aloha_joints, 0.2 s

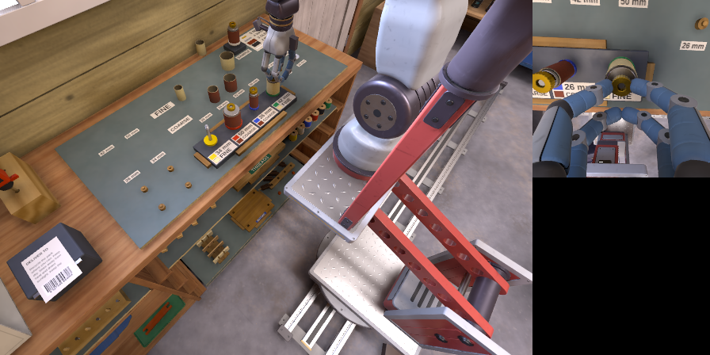R joints 9 12 139 0 30 78, 625 -52 936, 0 0 -100, 6 -100 0, 17, tips 18 -16 147, 18 18 146, -18 7 143, -18 -7 143. Torso joints 408. Base. Camera 228 465 1444, 32 -38 -87, -75 -66 1
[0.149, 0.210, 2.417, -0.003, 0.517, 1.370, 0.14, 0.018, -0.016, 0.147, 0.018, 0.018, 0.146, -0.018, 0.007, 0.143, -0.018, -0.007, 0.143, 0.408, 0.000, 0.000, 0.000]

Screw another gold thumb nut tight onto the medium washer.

[0.126, 0.211, 2.415, -0.001, 0.518, 1.896, 0.02, 0.018, -0.008, 0.144, 0.017, 0.008, 0.143, -0.018, 0.007, 0.142, -0.018, -0.007, 0.142, 0.408, 0.000, 0.000, 0.000]
